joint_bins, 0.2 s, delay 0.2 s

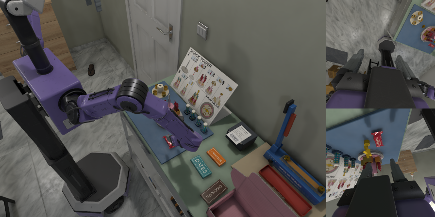R joints 149 41 -39 96 50 -78 56, 382 -469 139, 18 66 -73, -97 26 0, 53. L joints 157 34 55 78 16 -144 93, 443 227 543, 0 0 -100, 0 -100 0, 94. Torso joints 789. Base. Camera -56 -882 1056, 43 48 -76, 74 -67 0

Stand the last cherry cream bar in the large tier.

90 149 167 109 126 121 128 145 128 128 128 128 128 128 128 255 128 128 128 128
